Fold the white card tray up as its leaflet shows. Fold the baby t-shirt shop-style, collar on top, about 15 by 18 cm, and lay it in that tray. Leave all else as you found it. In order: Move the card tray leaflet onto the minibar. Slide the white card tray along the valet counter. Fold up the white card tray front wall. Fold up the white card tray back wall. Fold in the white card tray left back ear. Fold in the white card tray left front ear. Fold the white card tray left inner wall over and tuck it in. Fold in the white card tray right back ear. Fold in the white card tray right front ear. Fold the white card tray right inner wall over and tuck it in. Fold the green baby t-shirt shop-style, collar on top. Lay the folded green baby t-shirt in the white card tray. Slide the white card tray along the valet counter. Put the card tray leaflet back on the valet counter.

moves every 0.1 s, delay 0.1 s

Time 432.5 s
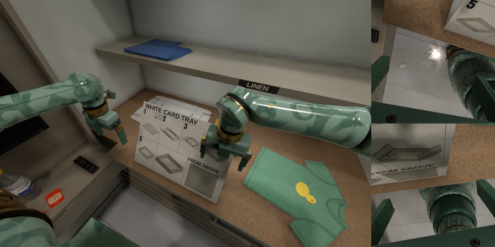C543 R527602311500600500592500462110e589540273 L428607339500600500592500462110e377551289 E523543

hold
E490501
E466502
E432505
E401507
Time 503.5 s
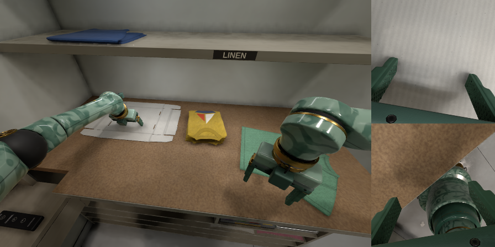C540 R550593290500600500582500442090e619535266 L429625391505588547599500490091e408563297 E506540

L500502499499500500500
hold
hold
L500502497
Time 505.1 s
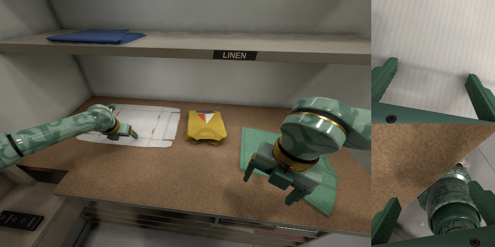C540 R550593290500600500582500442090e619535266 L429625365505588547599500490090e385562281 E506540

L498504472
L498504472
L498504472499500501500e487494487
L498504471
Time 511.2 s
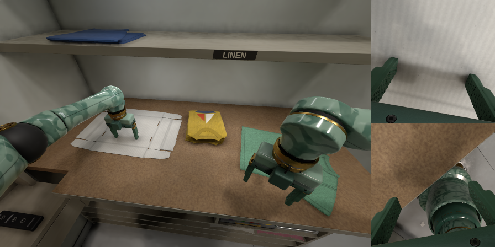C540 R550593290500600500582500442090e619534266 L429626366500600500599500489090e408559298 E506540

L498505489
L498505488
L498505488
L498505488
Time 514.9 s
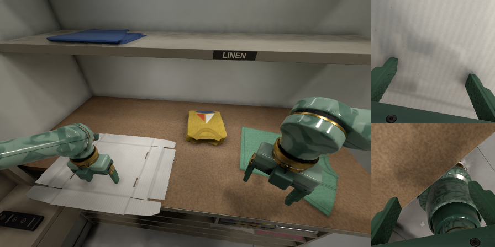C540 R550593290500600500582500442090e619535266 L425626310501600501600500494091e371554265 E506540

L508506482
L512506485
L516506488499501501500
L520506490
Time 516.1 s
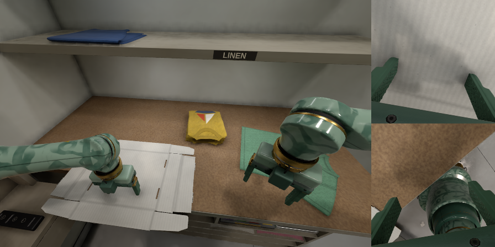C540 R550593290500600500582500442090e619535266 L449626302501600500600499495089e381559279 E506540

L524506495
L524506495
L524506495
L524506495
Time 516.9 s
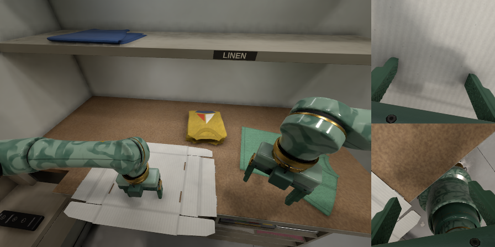C540 R550593290500600500582500442090e619535266 L469626299501600499600499495089e397562291 E506540

L522506495500500501500
L519506496
L514506497
L509506498
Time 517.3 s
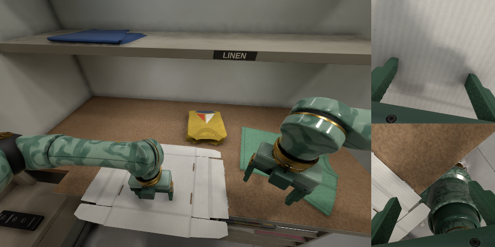C540 R550593290500600500582500442090e619535266 L476626298501600500600499495089e404563295 E506540

L504506498500501502500
hold
hold
L501498498
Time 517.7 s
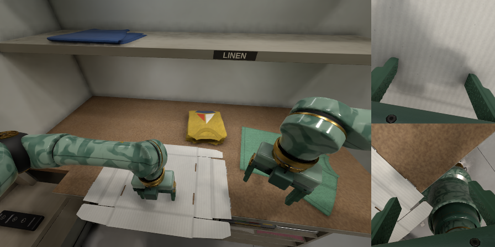C540 R550593290500600500582500442090e619535266 L477626297501600500600499495089e405563296 E506540

L501492498
L501492499
hold
L499499500500500500500
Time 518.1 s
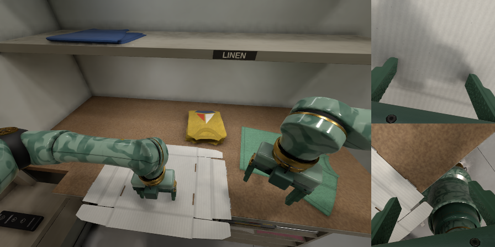C540 R550593290500600500582500442090e619534266 L477623297499600500600500494091e406561297 E506540

hold
L500500500
hold
R500501500e499498499 L500501499e501497498
Re499496498 Le501495495
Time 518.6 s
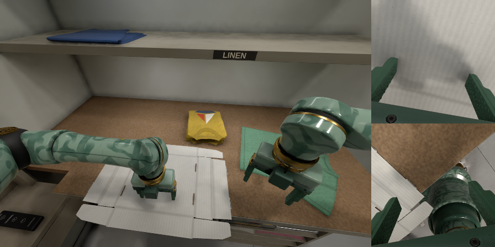C540 R550593290500600500582500442090e619534266 L477624297500600499600500494091e406561296 E506540

Re498493497 Le501494493
Re498492497 Le501494491
R500501499e498490496 Le501493491
Re498490496 Le502492490
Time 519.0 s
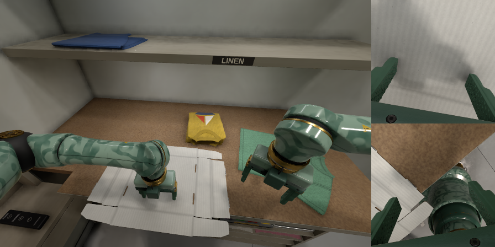C540 R551600293500600500582500442090e619537268 L478630300500600499600500494091e407564296 E506540

R500500499e497490496 L500500500e502492490
Re497489496 Le502491491
Re497490497 Le502492492
R500499500e498492497 Le502493493
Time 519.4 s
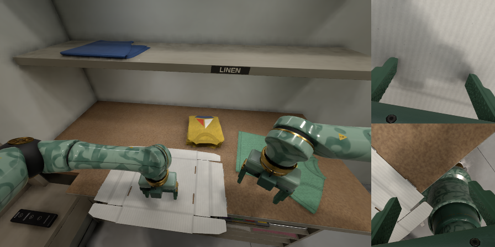C540 R551609296500600500582500442090e618541270 L478639304500600500600500494091e408569296 E506540

Re498493498 L500499500e502494494
L500498500e501495496
hold
hold
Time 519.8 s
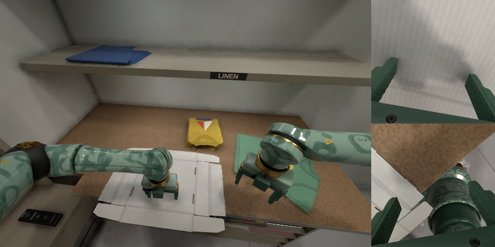C540 R551614298500600500582500442090e617544271 L478644305500600500600500494091e409572296 E506540

hold
hold
hold
R499500501 L498497499
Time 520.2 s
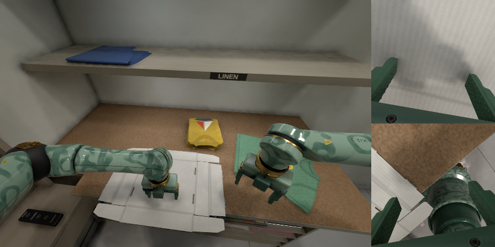C540 R551614298500600500582500442090e617544271 L478644305500600500600500494091e409572296 E506540

R497502503 L496494499
R494505504500499500500 L494491499500502500500
R491506505500498500503 L492489498500504500497
R489507506500497500500 L490490497500507500500
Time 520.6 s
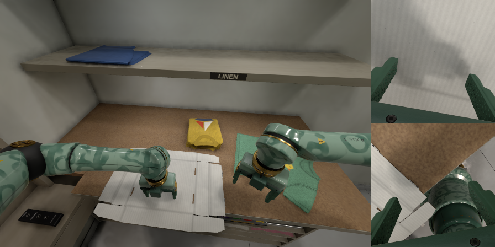C540 R549615300500600500582500443092e615545273 L476640305500600500600500492088e406570296 E506540

R488506506500495500500 L488492496500510500500
R487506505501494500500 L488495495500512500500
R487505504501494500503 L489497494499513500496
R487505504500494500500 L489499494499514501500
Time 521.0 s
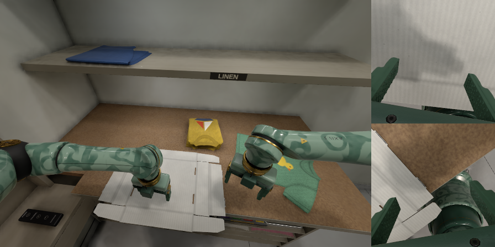C540 R543618302500600500587500450096e610547278 L471638303500600500597500475084e401568293 E506540

R488504504500493500500 L489499494500514501500
R488504504500493500500 L489499494500514500500
R487505504500494500504 L489498493500514500497
R487505504500494500500 L489498494500514500500
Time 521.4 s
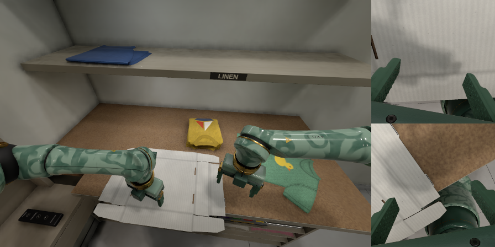C540 R538621304500600500591500459100e605548282 L466637301500600500589500455081e396567291 E506540

R488505504500494500500 L489499494500514500500
R488505503500493500500 L489499494500513500500
R488505503501493500503 L489499494499513500496
R488504504501494500500 L489498494499514501500
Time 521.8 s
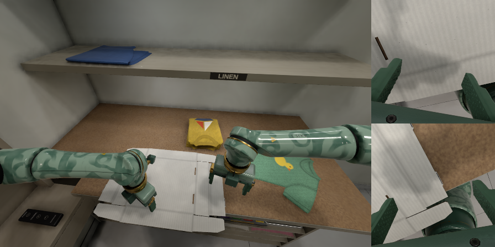C540 R533623306500600500595500468103e600549285 L461637298500600500578500438077e392567287 E506540

R488504505500494500500 L489498494500514501500
R487505504500494500500 L488499494500514500500
R487505503500494500504 L488499494500513500496
R487505503500493501500 L489498494500513500500
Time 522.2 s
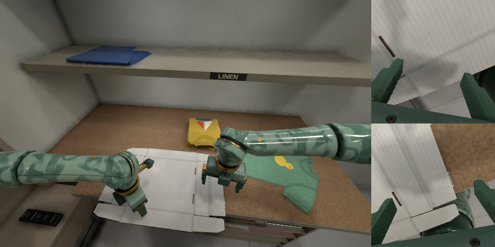C540 R527625308501600500597499477107e594550288 L456637296500600500564500423073e387565284 E506540

R488505504500493501500 L490498494500514500500
R488505504500494500500 L490499494500514500500
R487505504500495500503 L490499494500513500496
R484505504500496500500 L493500495501513501500
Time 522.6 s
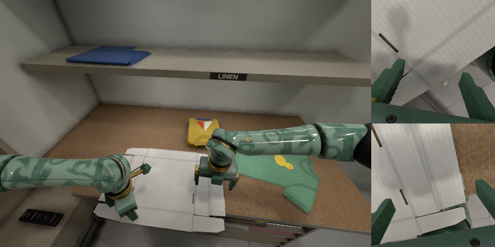C540 R522628310500600500599500486110e589551290 L452636293500600500546500411069e383564280 E506540

R483506505501497500500 L496501495503513501500
R481507505501498500500 L498502495505513501500
R479507505 L500503496506512501497
R478508505 L502503496506512501500
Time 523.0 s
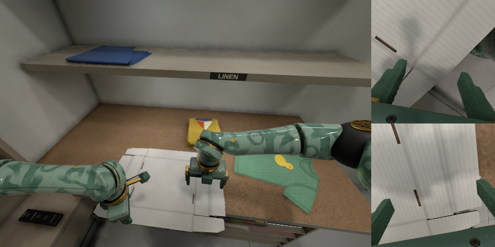C540 R513631312500600500599500489110e580553293 L451637291499600507529507404066e382565278 E506540

R479508506 L503504496506512501500
R479508506 L503504496506512501500
R478507505 L503503496506512501496
R477507505 L503503496506513501500
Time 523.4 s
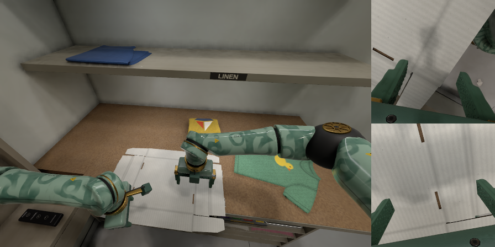C540 R504634314500600500599500489110e570556294 L452639290500599516511516402062e382568277 E506540

R478508505 L502504497506512501500
R480510505 L502506496505511501500
R481512504 L502508496505509501500
R484514503 L502509498504507501500
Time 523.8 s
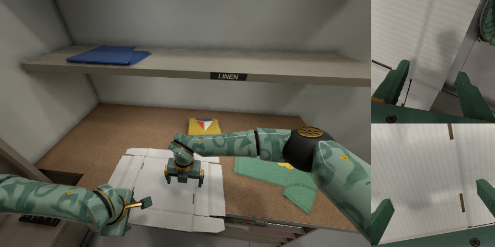C540 R495639316500600500599500489110e560560294 L453641288502597524494524403062e382570276 E506540

R488514502e485514496 L501510498502504501500
R492512501 L501509499501502500500
R495508501 L501507499
hold
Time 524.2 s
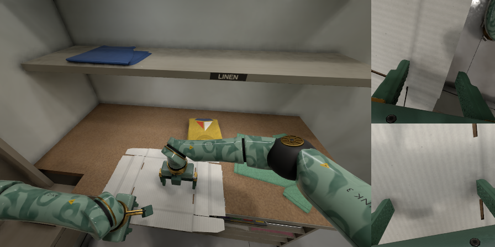C540 R491644317500600500599500489110e555565293 L454645288503597526490526404062e383573275 E506540

hold
R501500499
hold
L500500500
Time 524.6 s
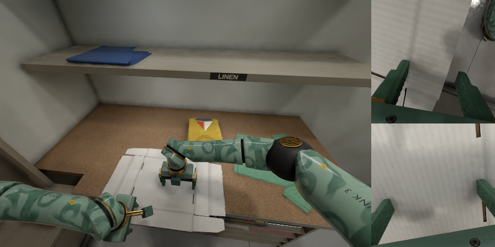C540 R491644317500600500599500489110e556565293 L454646288503597526490526404062e383573275 E506540

R500501500
R500502500
R500502499
hold
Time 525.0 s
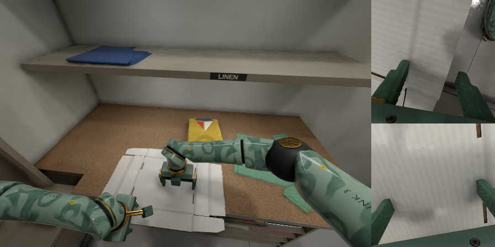C540 R491645317500600500599500489110e555565293 L454646288503597526490526404062e383573275 E506540

hold
R500502500
R500503500
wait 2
L500499504
